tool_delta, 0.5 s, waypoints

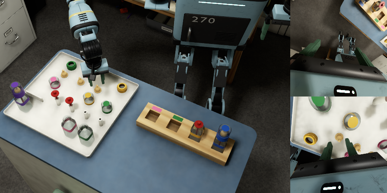R -210 1169 937, -1 100 0, -97 -1 -26, 42. L 478 822 862, 0 100 0, -99 0 12, 110. Base. Camera 2019, 0 81 59, 100 0 0

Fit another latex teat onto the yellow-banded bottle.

R497503508500500500500 L500500501500500500500 B500500500
